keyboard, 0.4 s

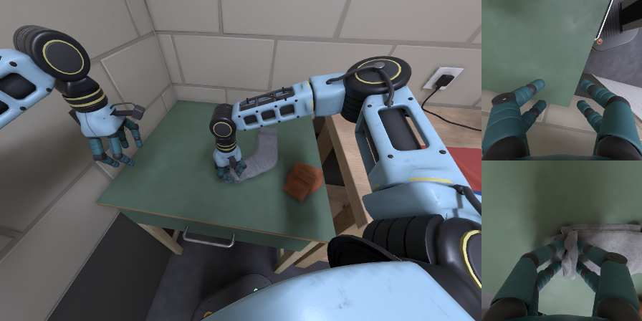R -41 469 348, 0 100 0, 90 0 44, 12, tips 19 -3 132, 19 25 130, -19 26 130, -19 -8 131. L -292 306 294, -1 100 0, 9 0 -100, 49, tips 18 32 131, 19 -32 131, -19 -33 131, -19 33 131. Base. Head -24 49. Camera 628, 0 75 66, 100 0 0

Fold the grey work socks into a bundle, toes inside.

R> d4 w2 x2 index 0 -2 0 middle 0 -2 0 ring 0 2 0
